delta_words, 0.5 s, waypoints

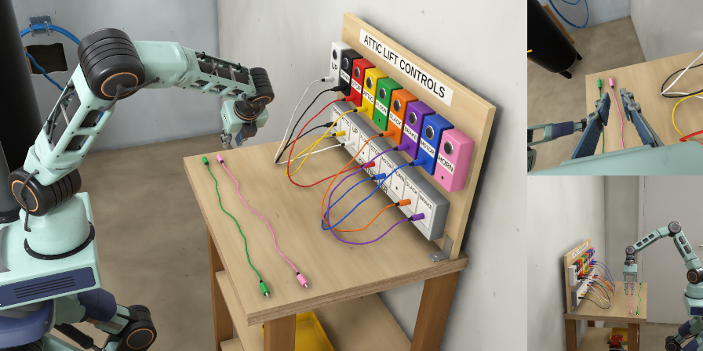R -81 711 1238, -23 79 57, 93 0 37, 25. Base. Camera 823, 0 55 83, 100 0 0

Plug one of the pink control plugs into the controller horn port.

R left 34 down 59 away 55 ccw 3
